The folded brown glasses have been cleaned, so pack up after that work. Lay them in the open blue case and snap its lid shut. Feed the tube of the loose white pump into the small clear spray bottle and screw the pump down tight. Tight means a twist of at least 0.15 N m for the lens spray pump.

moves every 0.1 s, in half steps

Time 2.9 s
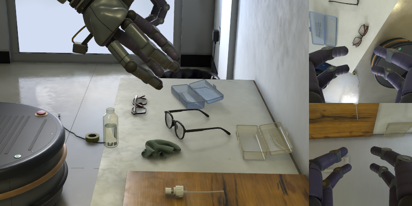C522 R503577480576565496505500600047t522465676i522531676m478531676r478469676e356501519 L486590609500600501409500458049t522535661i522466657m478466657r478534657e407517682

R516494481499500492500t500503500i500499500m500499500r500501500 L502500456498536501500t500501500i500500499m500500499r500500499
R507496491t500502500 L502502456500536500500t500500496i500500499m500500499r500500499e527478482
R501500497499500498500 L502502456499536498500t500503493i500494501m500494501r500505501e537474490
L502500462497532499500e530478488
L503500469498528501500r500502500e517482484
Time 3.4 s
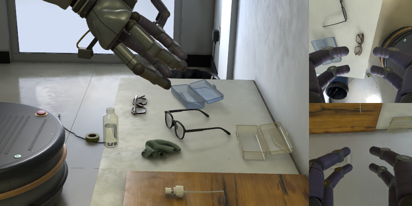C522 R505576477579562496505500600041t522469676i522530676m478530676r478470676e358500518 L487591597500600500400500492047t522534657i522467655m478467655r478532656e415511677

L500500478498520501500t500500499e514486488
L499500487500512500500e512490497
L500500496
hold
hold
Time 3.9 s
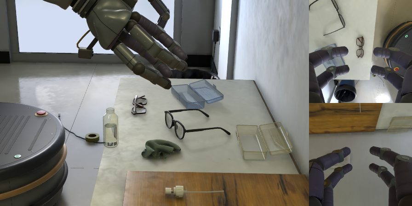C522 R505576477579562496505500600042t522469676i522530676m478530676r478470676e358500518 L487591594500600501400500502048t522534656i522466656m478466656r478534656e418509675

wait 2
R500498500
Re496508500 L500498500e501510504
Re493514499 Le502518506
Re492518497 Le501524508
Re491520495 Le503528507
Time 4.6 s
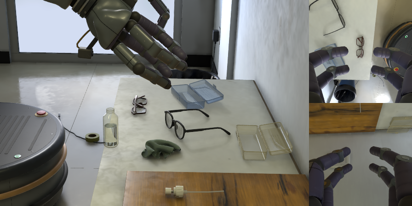C522 R505576477579562496505500600042t522469676i522530676m478530676r478470676e357503517 L487591594500600500400500502048t522534656i522466656m478466656r478534656e418512676

Re489524494 Le503532507
R501496502e489526494 Le503536507
Re489528494 Le502538506
Re491530493 Le504538505
Re491530493 L500498500500500500500e504538505
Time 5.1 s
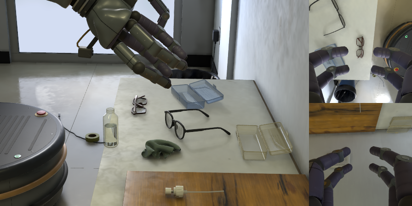C522 R505576477579562496505500600042t522469676i522530676m478530676r478470676e354511516 L487591594500600500400500502048t522534656i522466656m478466656r478534656e419522678

R500500500e491528493 Le506538504
Re493528492 L500500500e505536502
Re493526494 Le504532500
Re494524496 Le504528500
R500500500e496520495 Le504524500
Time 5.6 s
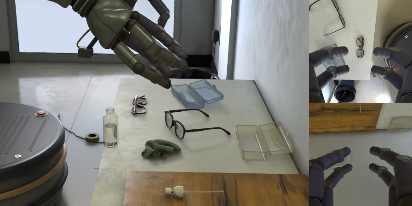C522 R505576477579562496505500600042t522469676i522530676m478530676r478470676e352518514 L487591594500600500400500502048t522534656i522466656m478466656r478534656e420532679

Re497516497 Le504518499
L500502500
R500502500e499506498 Le502508499
Re499504498
hold
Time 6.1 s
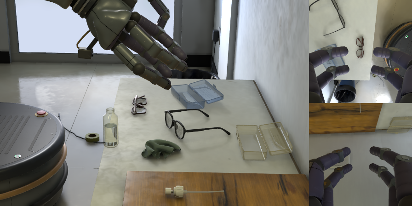C522 R505576477579562496505500600042t522469676i522530676m478530676r478470676e351521513 L487591594500600500400500502048t522534656i522466656m478466656r478534656e421535679

hold
hold
hold
R500504500 L500504500
R500514500e500514500 L500514500e498514501
R499526503e498528501 L498526501e498528501
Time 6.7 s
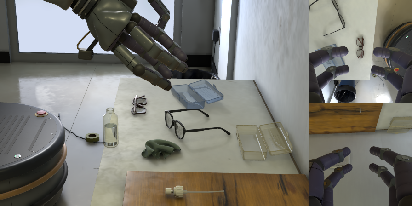C522 R505577477579562496505500600042t522469676i522530676m478530676r478470676e351522513 L487591593500600500400500502048t522534656i522466656m478466656r478534656e421536678

R499536503e498538501 L499536503e498538501
R500542500e500540500 L500544500e500540500
R500552500e503544501 L500552500e500542500
R500546500e503542501 L500546500e500542500
R500540500e500540500 L500540500e500540500
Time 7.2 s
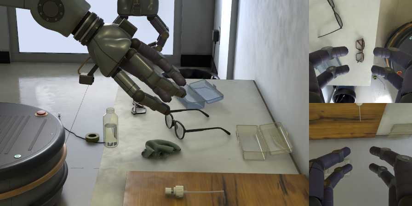C522 R505590477579562496505500600042t522469676i522530676m478530676r478470676e351533514 L487605594500600500400500502048t522534656i522466656m478466656r478534656e421547678

R500538500e500540500 L500538500e500540500
R500540500e500540500 L501540502e500542500
R500540500e500540500 L501542502e500542500
R500542500e500540500 L500542500e500540500
R500538500e500540500 L500538500e500540500
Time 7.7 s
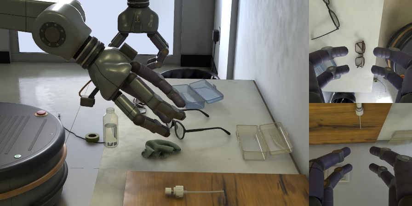C522 R505601477579562496505500600042t522469676i522530676m478530676r478470676e352545514 L487616594500600500400500502048t522534656i522466656m478466656r478534656e421558678

R500538500e500540500 L500538500e500540500
R500538500e500540500 L500538500e500540500
R498538501e498540501 L500538500e500540500
R500540500e500540500 L500540500e500540500
R500540500e500540500 L498540501e500540500
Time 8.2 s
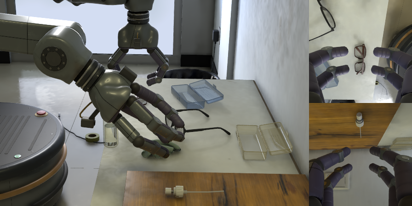C522 R505611477579562496505500600042t522469676i522530676m478530676r478470676e352556514 L487626594500600500400500502048t522534656i522466656m478466656r478534656e421570678

R500540500e500540500 L498540501e498540501
R499536503e500540500 L500538500e500540500
R501534502e498540501 L500536500e500540500
R500530500e499538498 L500530500e502538499
R500520500e499528498 L500520500e503530501
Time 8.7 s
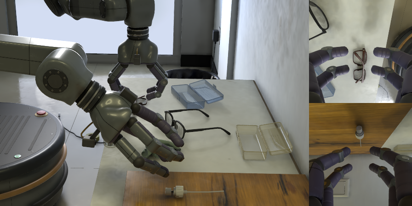C522 R505623477579562496505500600042t522469676i522530676m478530676r478470676e351567514 L487637594500600500400500502048t522534656i522466656m478466656r478534656e421581678

hold
hold
hold
R500502500
hold
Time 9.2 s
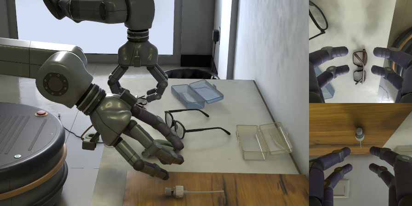C522 R505623477579562496505500600042t522469676i522530676m478530676r478470676e351568513 L487638594500600500400500502048t522534656i522466656m478466656r478534656e421582679

hold
L500508500
L501518502
L501532502
L501542502500502500500
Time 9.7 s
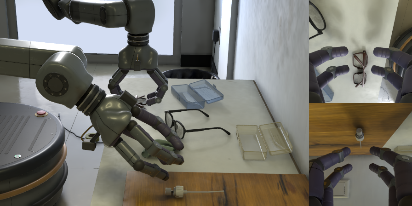C522 R505623477579562496505500600042t522469676i522530676m478530676r478470676e351568513 L487641594500600500400500502048t522534656i522466656m478466656r478534656e420583678

L499540503
L499532503
L500524500
L500520500
L500514500
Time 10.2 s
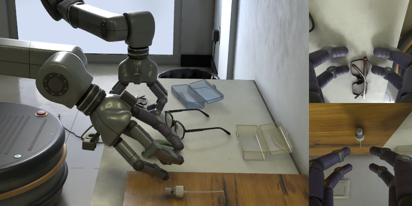C522 R505623477579562496505500600042t522469676i522530676m478530676r478470676e351568513 L487650594500600500400500503048t522534656i522466656m478466656r478534656e419584678

L500508500498500501500
Li500500501
Lm500500501
hold
Li500499501r500500501
Lt500497500i500503501m500503501r500497501
Lt500488501i500511501m500511501r500488501
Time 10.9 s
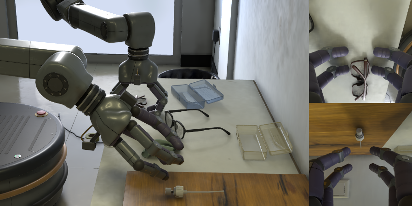C522 R505623477579562496505500600042t522469676i522530676m478530676r478470676e351568513 L487651594500600500400500503047t522534656i522467655m478467655r478533655e419584678

L499504503t500488500i500512500m500512500
L499504503t500501500i500501500m500501500r500499500
Lt500504499i500499498m500502498r500499498
Lt500504499i500498498m500503497r500498497
hold
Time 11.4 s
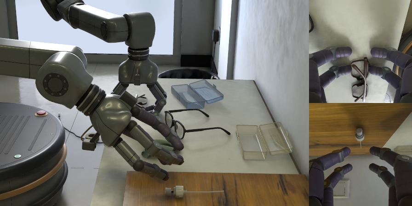C522 R505624477579562496505500600042t522469676i522530676m478530676r478470676e351568513 L487651594500600500400500503035t522528656i522474655m478472655r478528655e419584678

Lm500503499
hold
R500500500
hold
L500496500
L500490500
L505474502
L510458503
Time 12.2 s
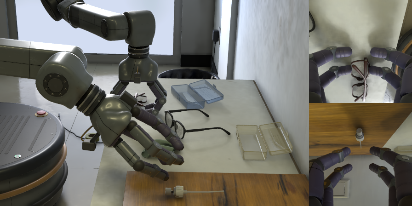C522 R505624477579562496505500600042t522469676i522530676m478530676r478470676e351568513 L487650594499600500400499503034t522528655i522474654m478472655r478528655e419583678

L517442504
L525430507
L532430509497498499500
L537440511495494498500
L544456513490488497500
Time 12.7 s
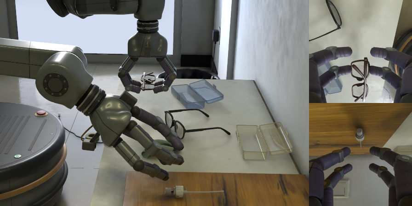C522 R505624477579562496505500600042t522469676i522530676m478530676r478470676e351568513 L493633596501600498400501502034t522528655i522474654m478472655r478528655e424580679

L554468515486484497500e517490515
L559482517481480497500e513494521
L564492520477478496500
L567496521475478497500
L567498521475478497500
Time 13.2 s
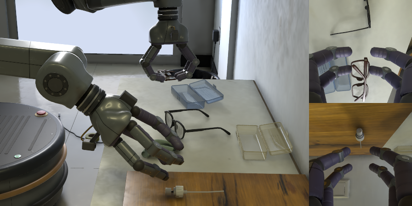C522 R505624477579562496505500600042t522469676i522530676m478530676r478470676e351568513 L511626600505598479402501482034t522528655i522474654m478472655r478528655e427578683

L562506520480482497500
L557518518487486499500
L552526516493492499500
L545530514
L532526511
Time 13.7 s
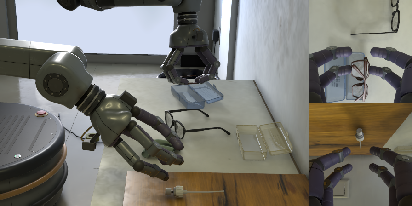C522 R505624477579562496505500600042t522469676i522530676m478530676r478470676e351568513 L527632605508595469404499471034t522528655i522474654m478472655r478528655e430575683

L519516505499500498500
L509508501
hold
hold
hold
hold
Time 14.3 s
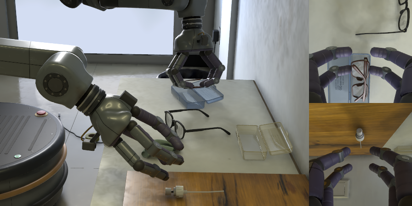C522 R505624477579562496505500600042t522469676i522530676m478530676r478470676e351568513 L530634605509595469404500471034t522528655i522474654m478472655r478528655e431573682

hold
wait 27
L499510503
L498520505
L496524506
L497524508
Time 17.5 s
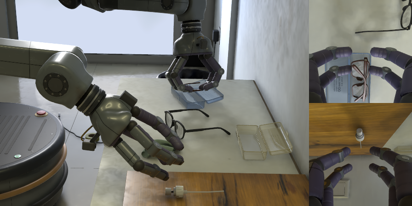C522 R505624477579562496505500600042t522469676i522530676m478530676r478470676e351568513 L529637606509595469404500471034t522528655i522474654m478472655r478528655e431574682

L497522508
L499518507
L498512505
L499506503
L500502500
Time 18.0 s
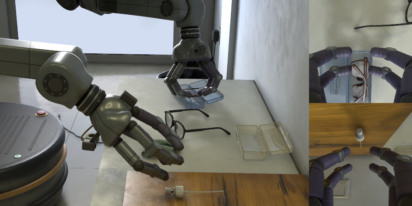C522 R505624477579562496505500600042t522469676i522530676m478530676r478470676e351568513 L529642608509595469404500471034t522528655i522474654m478472655r478528655e430575683

L500500500
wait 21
Lm500502500r500498500
Lt500502500i500497501m500499500r500501500
Lt500504501i500494502m500496501r500504501
Lt500505501i500493502m500495501
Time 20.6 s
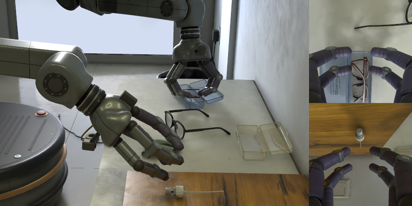C522 R505624477579562496505500600042t522469676i522530676m478530676r478470676e351568513 L529642607509595469404500471038t522529655i522472655m478471655r478529655e430575683

Lt500503501
Lm500498500
hold
hold
L500494500
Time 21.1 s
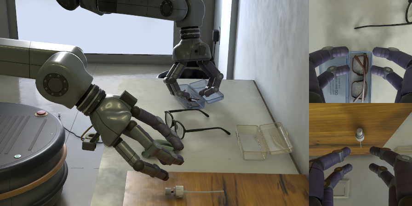C522 R505624477579562496505500600042t522469676i522530676m478530676r478470676e351568513 L529642607509595469404500471046t522532656i522467656m478468656r478532656e430575683

L500482500
L499472507503498501500
L498468516509498501500
L499472529519500503500
L498480544526500507500
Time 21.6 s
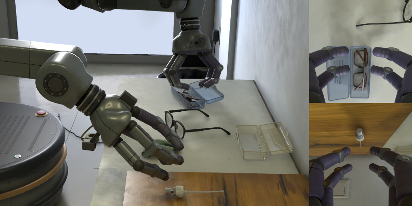C522 R505624477579562496505500600042t522469676i522530676m478530676r478470676e351568513 L528636610509596474404501470046t522532656i522467656m478467656r478532656e431574684

L496488549531500507500
L495492547530500505500
L496492538524500506500
L500494526517500504500e514484498
L499498513510500503500e509488501
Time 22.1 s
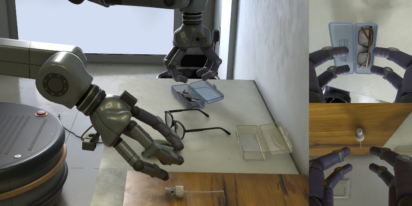C522 R505624477579562496505500600042t522469676i522530676m478530676r478470676e351568513 L527633623503600499404503471046t522532656i522467656m478467656r478532656e435570683

hold
hold
L500500500
hold
Lt500503503i500497503m500497503r500503503
Lt500514511i500485513m500485513r500516513
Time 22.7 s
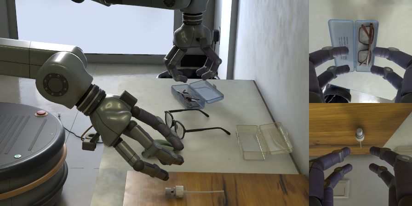C522 R505624477579562496505500600042t522469676i522530676m478530676r478470676e351568513 L527633624503600501404503471047t522533657i522467657m478467656r478532656e435569683

Lt500529519i500465520m500465520r500536520
Lt500541517i500455517m500455517r500545517
Lt500535509i500462507m500461507r500539507
Lt500523501i500478500
Lt500514499m500491499r500509499
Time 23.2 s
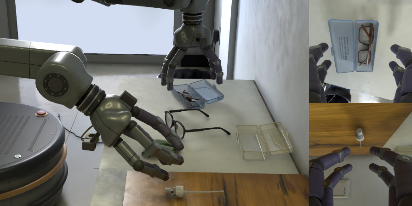C522 R505624477579562496505500600042t522469676i522530676m478530676r478470676e351568513 L527633624503600501404503471145t522580677i522416676m478415676r478585676e435569683

hold
hold
Li500501500m500502500r500503499
Lt500512494i500502500r500508496
Li500507502m500507502
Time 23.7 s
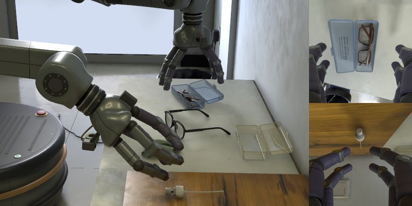C522 R505624477579562496505500600042t522469676i522530676m478530676r478470676e351568513 L527633624503600501404503471151t522588676i522414676m478414676r478589675e435569683

Lt500511494i500507502m500508502r500508496
Lt500510494i500507502r500508496
Li500505501m500505501r500508496
Li500504501m500505501r500508496
Lt500503499i500503501r500506497
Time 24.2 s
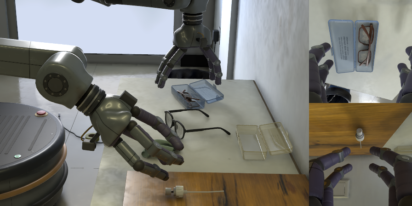C522 R505624477579562496505500600042t522469676i522530676m478530676r478470676e351568513 L527633624503600501404503471151t522606666i522423678m478423678r478602669e435569683

Lt500502499i500503501m500504501r500505498
Lt500502499i500502500m500503500r500504498
Lt500503498r500504498
Li500501500m500502500
Lt500501499i500502500m500503500
hold
L503500501m500503500
L508500503i500502500m500503500
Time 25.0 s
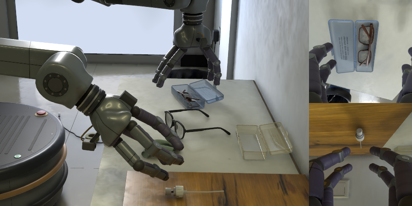C522 R505624477579562496505500600042t522469676i522530676m478530676r478470676e351568513 L527633624503600501404503471151t522610664i522427679m478430679r478609665e435569683

L515500505
L520502507t500499500i500502500m500503500
L525502507i500502500
L525502507m500503500
L523506508i500502500
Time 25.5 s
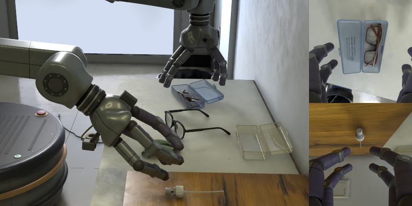C522 R505624477579562496505500600042t522469676i522530676m478530676r478470676e351568513 L533634626503600501404503471151t522609664i522430679m478433678r478609665e438564680

L517512506t500499501m500502500
L512518504m500502499
L508524503i500502500
L503530503m500502499
L502530499m500503500
